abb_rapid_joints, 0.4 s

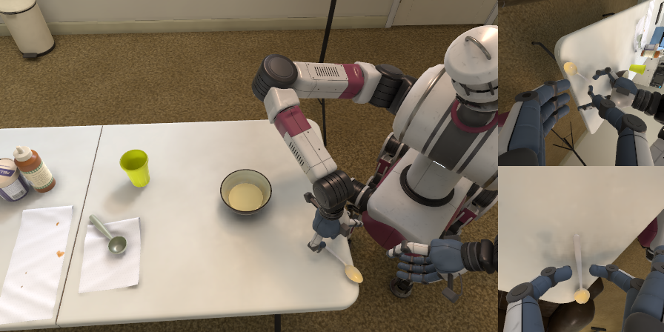R joints 144 38 66 115 104 66 81, 588 -116 29, -2 14 -99, -98 18 5, 23, tips 0 -22 129, 23 102 129, 0 19 131, -23 102 129. L joints 147 54 73 133 94 38 9, 570 52 134, 24 -66 -71, 24 -66 71, 34, tips 0 27 145, 23 -25 147, 0 -25 147, -23 -25 147. Torso joints 29. Camera 1088 12 967, -47 -39 -79, -66 75 2
T_ROB_R: MoveAbsJ [144.4,38.0,66.2,114.5,103.7,66.0,80.9], vmax, fine, tool0;
T_ROB_R: g_MoveTo 23.2;
T_ROB_R: Set_thumb [0.0,-21.6,128.8];
T_ROB_R: Set_index [23.0,102.5,129.0];
T_ROB_R: Set_middle [0.0,19.3,130.7];
T_ROB_R: Set_ring [-23.0,102.4,129.1];
T_ROB_L: MoveAbsJ [147.1,54.5,72.7,132.5,93.7,37.6,9.1], vmax, fine, tool0;
T_ROB_L: g_MoveTo 34.4;
T_ROB_L: Set_thumb [0.0,26.9,144.9];
T_ROB_L: Set_index [23.0,-25.2,146.6];
T_ROB_L: Set_middle [0.0,-25.2,146.6];
T_ROB_L: Set_ring [-23.0,-25.2,146.6];
Set_torso [28.9];

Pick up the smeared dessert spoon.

T_ROB_R: MoveAbsJ [141.6,37.4,64.2,114.3,100.3,63.1,81.7], vmax, fine, tool0;
T_ROB_R: g_MoveTo 23.0;
T_ROB_R: Set_thumb [0.0,-21.5,129.1];
T_ROB_R: Set_index [23.0,103.3,128.3];
T_ROB_R: Set_middle [0.0,19.6,131.0];
T_ROB_R: Set_ring [-23.0,103.3,128.3];
T_ROB_L: MoveAbsJ [147.1,54.5,72.6,132.5,93.6,37.6,9.1], vmax, fine, tool0;
T_ROB_L: g_MoveTo 34.2;
T_ROB_L: Set_thumb [0.0,27.4,144.9];
T_ROB_L: Set_index [23.0,-24.5,147.0];
T_ROB_L: Set_middle [0.0,-24.5,147.0];
T_ROB_L: Set_ring [-23.0,-24.5,147.0];
